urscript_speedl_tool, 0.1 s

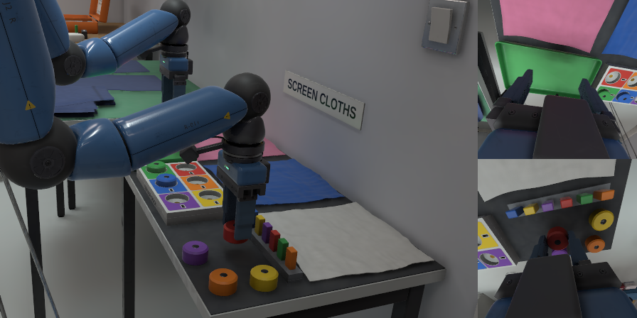R 25 413 811, 0 100 0, 39 0 -92, 42. L -147 342 1332, 0 100 0, 38 0 -93, 94. Base. Camera 472, 2 34 94, 100 -7 0

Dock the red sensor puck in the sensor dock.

speedl(in_tool([0.012, -0.164, -0.062, 0.00, 0.00, 0.00]), a=5) # right
rq_move(167) # right
speedl(in_tool([0.000, 0.000, 0.000, 0.00, 0.00, 0.00]), a=5) # left
rq_move(0) # left
set_base([0.000, 0.000, 0.00])
